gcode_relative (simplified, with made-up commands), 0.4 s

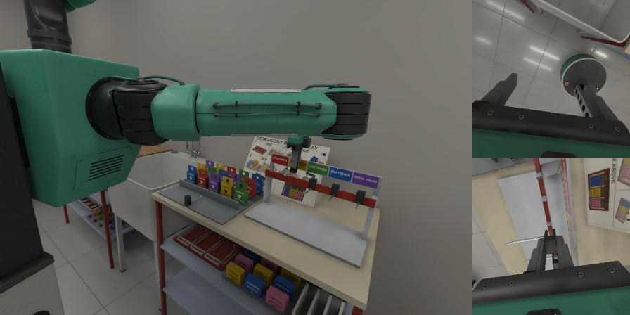R 576 -512 229, 0 0 -100, 97 -26 0, 18. L 401 501 375, 0 0 -100, 0 -100 0, 110. Base. Camera -276 -592 481, 89 35 -28, 38 -92 6

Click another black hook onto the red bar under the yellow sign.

T1 G91 G1 X-0.9 Y0.7 Z-7.8 A-0.2 B0.2 C0.3 S0.1
